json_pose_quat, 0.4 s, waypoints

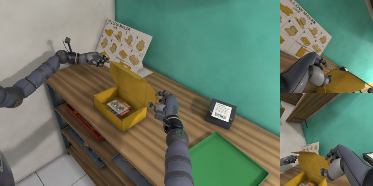R 649 -38 1012, 7 92 -38, 87 12 47, 18, tips 15 23 124, 15 69 125, 7 44 74, -10 40 66, -21 39 59. L 661 349 1000, 28 -95 -15, -96 -29 1, 18, tips 15 -24 124, 15 -70 126, 6 -43 74, -10 -40 66, -22 -39 60. Base. Camera 189 -424 1501, 55 57 -61, 75 -66 6
{"right": {"position": [0.649, -0.038, 1.012], "rotation": [0.255, -0.439, -0.705, -0.495], "gripper": 0.018, "thumb": [0.015, 0.023, 0.124], "index": [0.015, 0.069, 0.125], "middle": [0.007, 0.044, 0.074], "ring": [-0.010, 0.040, 0.066], "little": [-0.021, 0.039, 0.059]}, "left": {"position": [0.661, 0.349, 1.000], "rotation": [0.391, 0.609, -0.450, 0.523], "gripper": 0.018, "thumb": [0.015, -0.024, 0.124], "index": [0.015, -0.070, 0.126], "middle": [0.006, -0.043, 0.074], "ring": [-0.010, -0.040, 0.066], "little": [-0.022, -0.039, 0.060]}, "base": [0.000, 0.000, 0.000]}

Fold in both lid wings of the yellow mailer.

{"right": {"position": [0.663, -0.038, 1.004], "rotation": [0.364, -0.554, -0.545, -0.514], "middle": [0.007, 0.044, 0.075], "ring": [-0.010, 0.040, 0.065]}, "left": {"position": [0.661, 0.350, 1.000], "gripper": 0.017, "index": [0.014, -0.070, 0.125], "little": [-0.021, -0.039, 0.060]}}
